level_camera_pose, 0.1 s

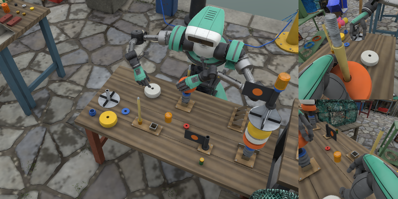R -24 1341 1306, 49 87 3, 7 0 -100, 26, tips 15 19 124, 15 75 125, 7 44 74, -10 40 66, -21 39 59. L 221 1307 1265, -14 88 46, 94 -2 33, 96, tips 16 22 119, 22 -113 121, 4 -111 123, -12 -108 122, -28 -103 103. Base. Camera 1523, -1 76 65, 100 2 0
R494835576549587503507500400026t500500500i500500500m500500500r500500500l500500500 L555827566486588546594498533096t500500500i500500500m500500500r500500500l500500500 B500500500

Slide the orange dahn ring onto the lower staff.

R494835576549587503507500400025r500500499l500500499 L555827566486588546594497533096t499501499i499495496m500495497r500495497l500496497
